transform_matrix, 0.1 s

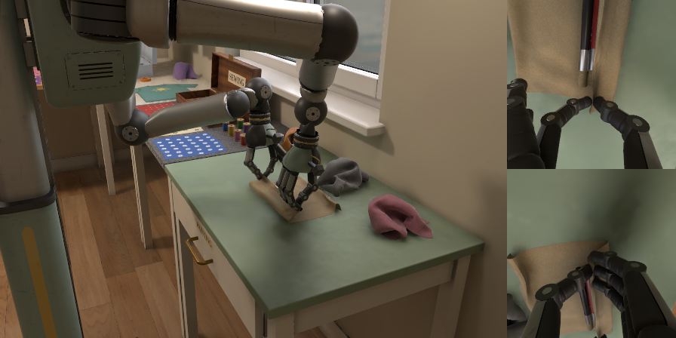R 486 -95 801, -13 1 -99, -99 2 13, 0, tips 0 -7 143, 23 7 145, 0 10 146, -23 7 145. L 486 99 800, -1 -14 -99, -100 -3 1, 0, tips 0 11 144, 23 -91 138, 0 -7 145, -23 -91 138. Base. Camera -33 -996 1327, 38 84 -39, 91 -41 -1
right matrix: -0.022 -0.991 -0.131 0.486 -1.000 0.021 0.012 -0.095 -0.009 0.132 -0.991 0.801; gripper: 0.000; thumb: 0.000 -0.007 0.143; index: 0.023 0.007 0.145; middle: 0.000 0.010 0.146; ring: -0.023 0.007 0.145
left matrix: 0.034 -0.999 -0.005 0.486 -0.990 -0.033 -0.138 0.099 0.138 0.010 -0.990 0.800; gripper: 0.000; thumb: 0.000 0.011 0.144; index: 0.023 -0.091 0.138; middle: 0.000 -0.007 0.145; ring: -0.023 -0.091 0.138
base: 0.000 0.000 0.000

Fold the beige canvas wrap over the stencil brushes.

right matrix: -0.022 -0.992 -0.127 0.487 -1.000 0.021 0.013 -0.095 -0.010 0.127 -0.992 0.801; thumb: 0.000 -0.005 0.142; index: 0.023 0.007 0.146; middle: 0.000 0.008 0.146
left matrix: 0.034 -0.999 -0.006 0.487 -0.990 -0.033 -0.138 0.099 0.138 0.010 -0.990 0.800; thumb: 0.000 0.009 0.144; index: 0.023 -0.092 0.137; middle: 0.000 -0.004 0.144; ring: -0.023 -0.092 0.137
